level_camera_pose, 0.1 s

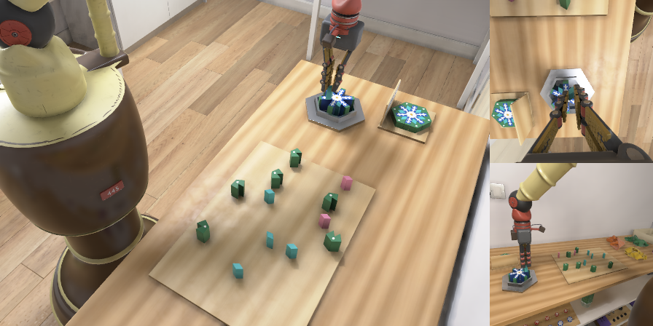R 235 660 899, 0 100 0, -87 0 50, 11. Camera 773, 0 74 68, 100 -1 0
R559665475500600500413500550011

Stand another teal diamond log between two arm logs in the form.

R559666475500600501414499551000
